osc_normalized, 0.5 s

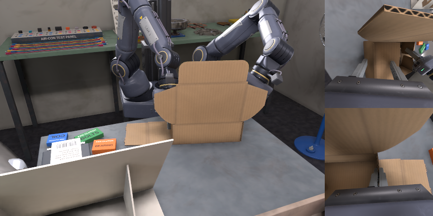R 529 -102 44, 53 -8 -85, -12 -99 1, 2. L 547 115 88, 6 -57 -82, -24 -81 54, 63. Base. Camera 1225 -289 495, -86 20 -47, 23 97 -1

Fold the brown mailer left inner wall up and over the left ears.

[0.000, 0.000, 0.000, 0.000, 0.000, 0.000, 1.00, -0.016, -0.049, -0.118, 0.257, -0.243, 0.074, 0.00, 0.000, 0.000, 0.000]
